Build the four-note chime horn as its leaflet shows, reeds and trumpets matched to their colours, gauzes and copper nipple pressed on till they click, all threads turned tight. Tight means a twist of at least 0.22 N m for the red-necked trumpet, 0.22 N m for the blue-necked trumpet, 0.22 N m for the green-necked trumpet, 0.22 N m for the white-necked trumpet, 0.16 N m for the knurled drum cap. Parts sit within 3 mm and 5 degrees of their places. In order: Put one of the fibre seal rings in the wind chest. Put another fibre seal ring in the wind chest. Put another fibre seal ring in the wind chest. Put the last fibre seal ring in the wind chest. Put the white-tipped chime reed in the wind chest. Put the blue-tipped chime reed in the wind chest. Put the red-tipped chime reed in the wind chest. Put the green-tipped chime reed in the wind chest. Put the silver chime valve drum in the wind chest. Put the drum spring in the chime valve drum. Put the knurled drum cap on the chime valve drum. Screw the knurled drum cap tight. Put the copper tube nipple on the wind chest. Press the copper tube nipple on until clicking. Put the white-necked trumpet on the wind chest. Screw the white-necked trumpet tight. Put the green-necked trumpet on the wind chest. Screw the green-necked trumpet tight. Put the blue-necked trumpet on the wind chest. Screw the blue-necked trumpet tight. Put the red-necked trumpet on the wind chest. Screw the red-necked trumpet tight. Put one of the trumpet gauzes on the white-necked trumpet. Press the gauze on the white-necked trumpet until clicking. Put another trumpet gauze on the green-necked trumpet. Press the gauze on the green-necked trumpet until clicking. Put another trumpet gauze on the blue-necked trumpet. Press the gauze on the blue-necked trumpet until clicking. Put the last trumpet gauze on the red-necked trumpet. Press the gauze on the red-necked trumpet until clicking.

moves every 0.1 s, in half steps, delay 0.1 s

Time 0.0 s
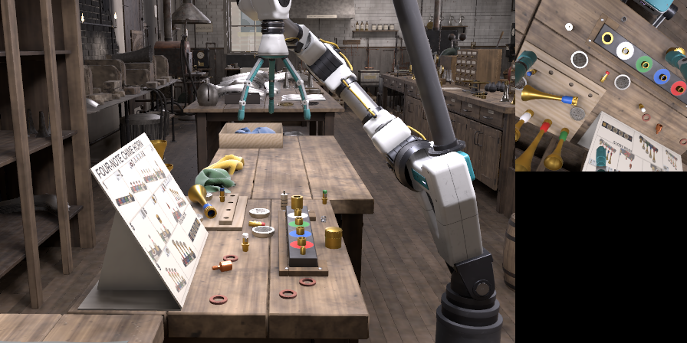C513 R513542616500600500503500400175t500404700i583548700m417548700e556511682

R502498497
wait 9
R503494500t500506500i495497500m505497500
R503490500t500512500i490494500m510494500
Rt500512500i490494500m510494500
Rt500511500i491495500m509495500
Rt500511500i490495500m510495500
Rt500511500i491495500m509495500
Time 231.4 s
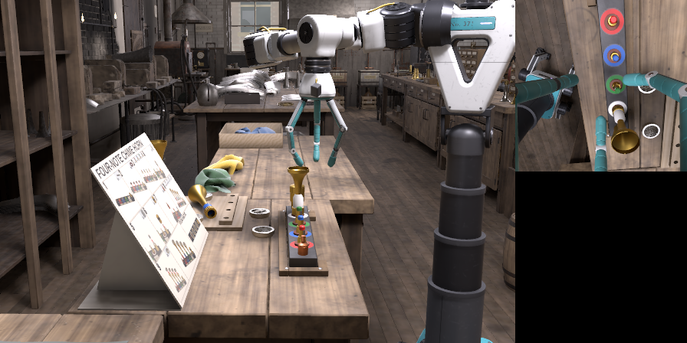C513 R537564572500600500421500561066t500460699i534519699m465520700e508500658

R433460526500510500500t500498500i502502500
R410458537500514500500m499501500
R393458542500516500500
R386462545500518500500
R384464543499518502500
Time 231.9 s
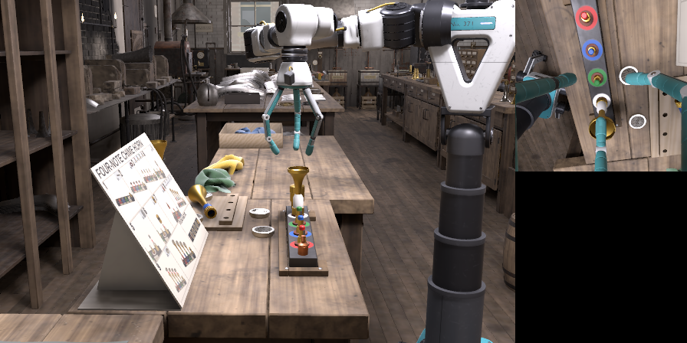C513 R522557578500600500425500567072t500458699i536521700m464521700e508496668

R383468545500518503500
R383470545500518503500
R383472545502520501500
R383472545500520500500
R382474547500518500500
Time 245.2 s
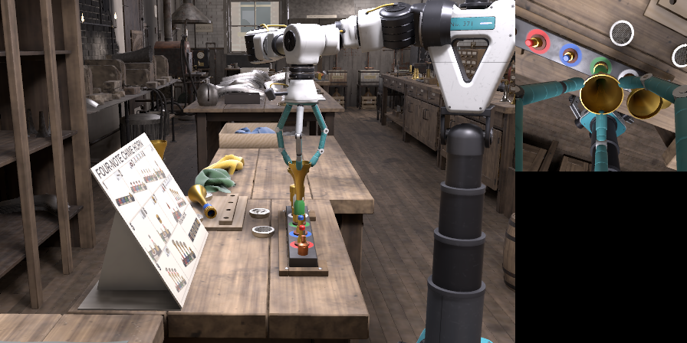C513 R529569585499600501517499599049t500469699i528516699m474516699e509497674

R502500501500628500500
R502500501500640500500m524485492
R502500501500644500500
R502500501500644500500
R503500502500644500500
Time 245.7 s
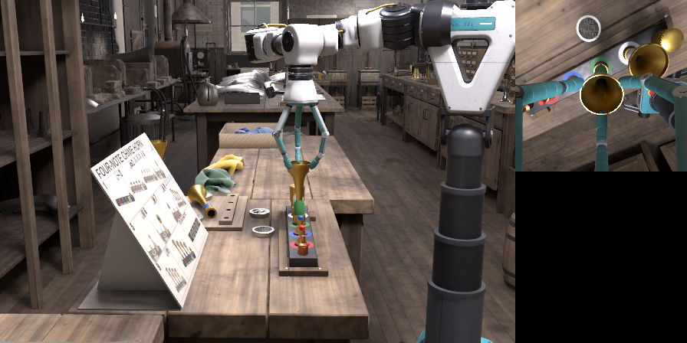C513 R528569585500600501591499542049t500469699i528515699m474516699e509497674

R503500502500642500500
R503500502500642500500
R502500504500644500500
R504500505498644499500
R505500503498644499500e502492514
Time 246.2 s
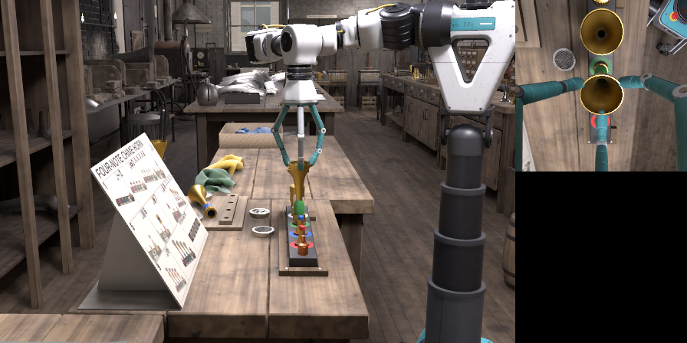C513 R528569585501600500579499439049t500469699i528516699m474516699e509498675

R505500503500644500500i473484491m524484492
R505500503501644498500
R505500503501642498500
R505500503500642500500
R506500502500642500500
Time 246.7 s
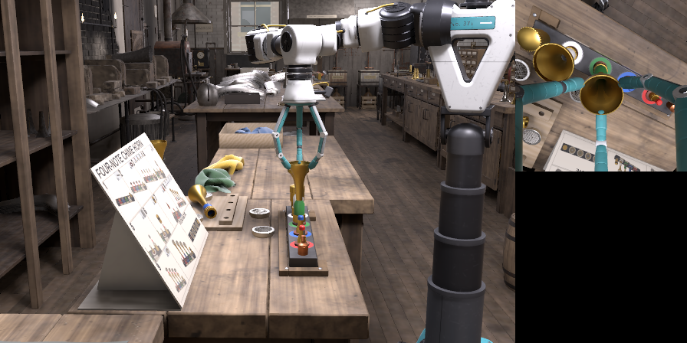C513 R528569586501600499483499402049t500469698i527516699m474515699e509497676

R506500502500644500500
R506500502500644500500
R506500502500644500500e499494504
R506500502500644500500
R506500502500644500500
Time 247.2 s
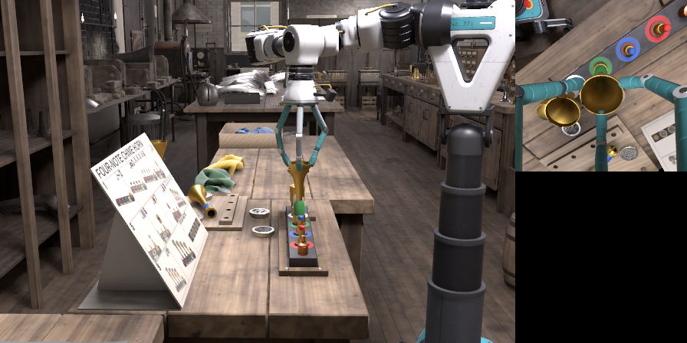C513 R528569586499600499405499470049t500469698i528516699m474515699e510499676

R507500500500644500500
R506500499500634500500
R504500501500594500500
R504498501500548500500
hold
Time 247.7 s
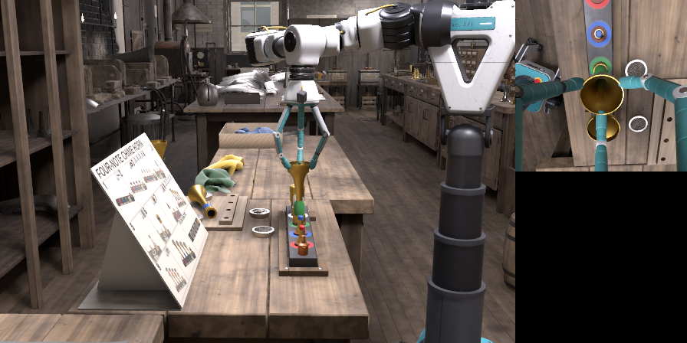C513 R529569586499600500419499559049t500469698i528516699m474515699e509499675

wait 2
R504500501t501514497i479488494m518488495
Rt500505499i493496498m506496498
Rt500499500i501500500m499500500
Rt500499500i501500500m499501500
Rt500498500i501500500m499501500
Rt500498500i501501500m498501500
Rt500495500i503502500m495502500
Ri503502500
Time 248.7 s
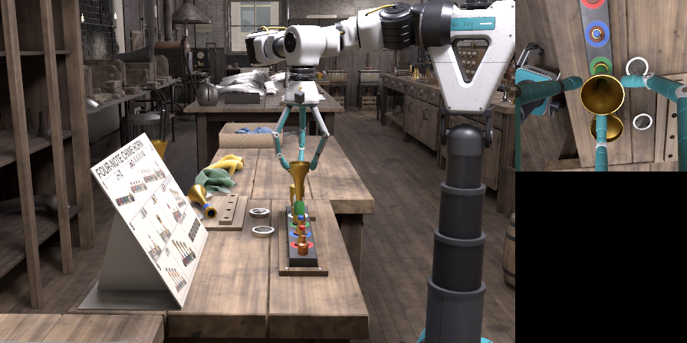C513 R529569586499600500421499561056t500466699i531518699m471517699e509499674

hold
Rt500499501
R503496502500492500500
R503496502500450500500
R502496501499404502500
R503496500499370502500
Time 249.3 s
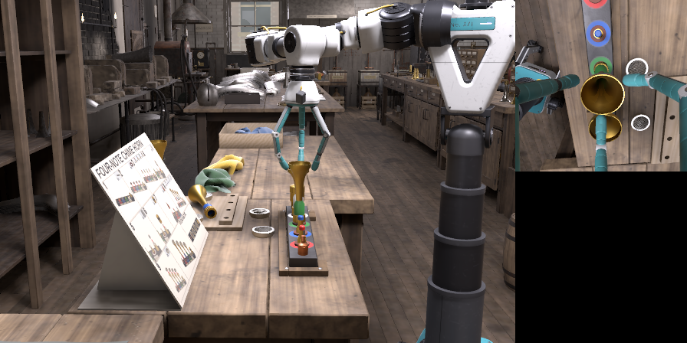C513 R529569586499600500416499554063t500462699i533519699m468519699e509499675

R503496500500358500500
R502496501500354500500
R502496501500354500500e500486510
R502496501500352500500
R502496501499352502500
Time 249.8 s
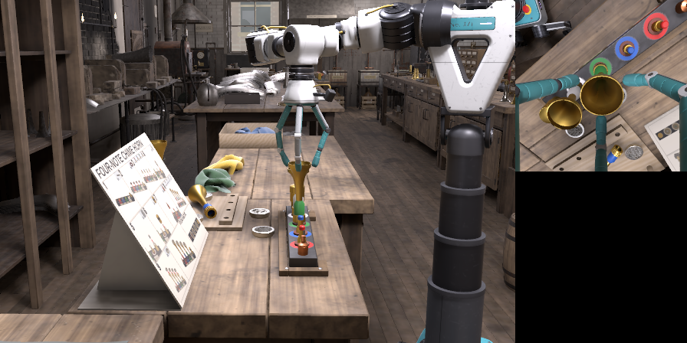C513 R529569586500600499411499455063t500462700i533519699m468519699e509498676

R502498501499354502500
R503498502499354502500
R504498501500354500500
R503498500500352500500
R503498500499352502500
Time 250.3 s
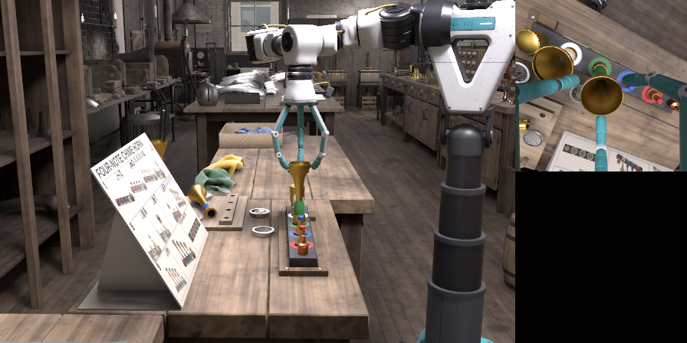C513 R529569586501600498502498400063t500462700i533519699m468519699e509497677

R503496500499354502500e499492504
R504496501499354502500
R503496500500354503500
R503498500500352503500
R503498500499354502500
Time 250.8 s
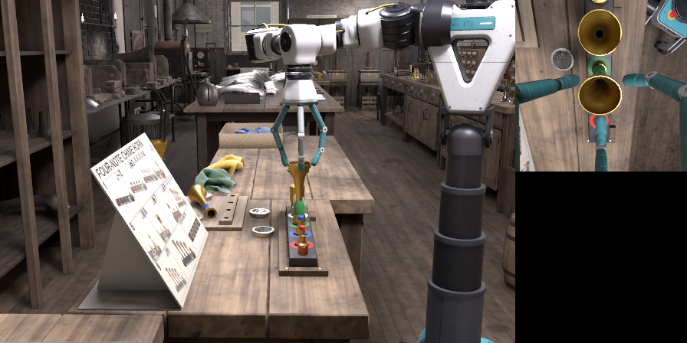C513 R529569586502600499591498458063t500462700i533519699m468519699e509497676

R503498502499354502500
R504498501499354502500
R504498501498352503500e500492503
R504498501499360502500t500503500i498499500m502499500
R504496501499402502500t500505500i496498500m504498500
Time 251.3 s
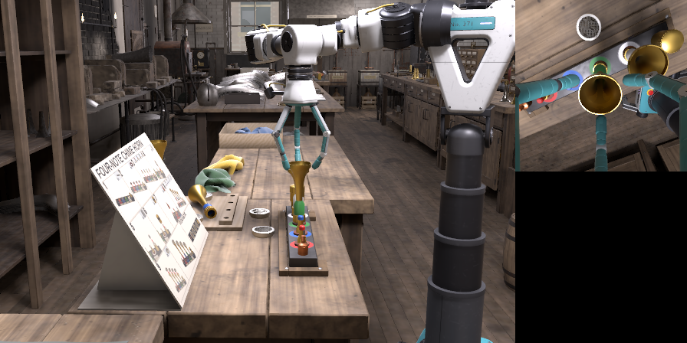C513 R529569586501600500578499563063t500462700i533519699m468519699e509497675

Rt500505500
Rt500505500i496498500m504498500
Rt500500499i496498500m504498500
Rt500499499i496498500m504498500
Rt500504499
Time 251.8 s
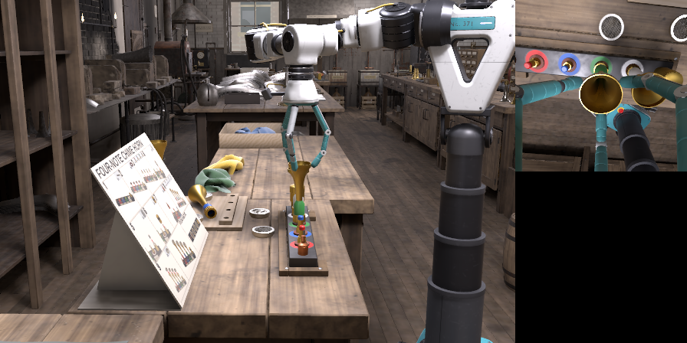C513 R529569586500600500544500590054t500465699i529517699m473516699e509497675

Rt500513498i487492497m513492497
Rt500521496i477487493m522487493
Rt500522495i473485491m526485491
R503498502500508500500i473485491
R503498502500548500500
R503498502500596500500
R503498502500630500500
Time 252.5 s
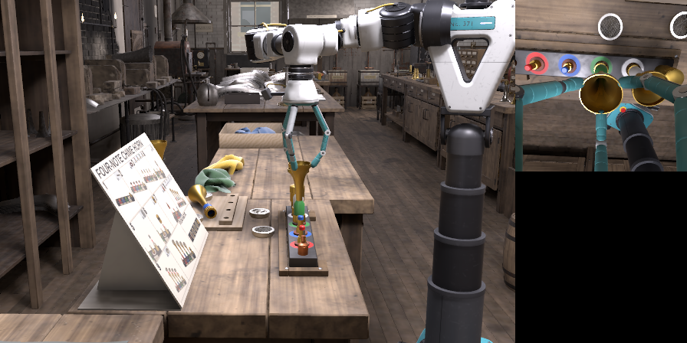C513 R529569585500600500551500586050t500468699i528516699m474515699e509497675

R503498502500644500500
R503498502500646500500
R503498502500648500500
R503498502500648500500e500496503
R503498502501648498500i474486492m527486491
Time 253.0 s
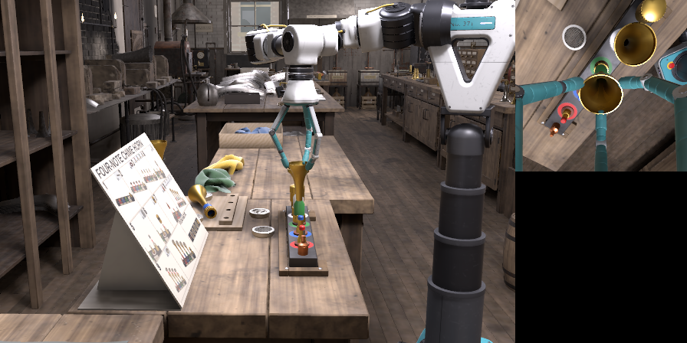C513 R528569585500600499600500498050t500469699i527516699m474515699e509498675

R505498503501646498500
R505498503501646498500m526487492
R506498502500646500500
R506498502500648500500
R506498502500648500500
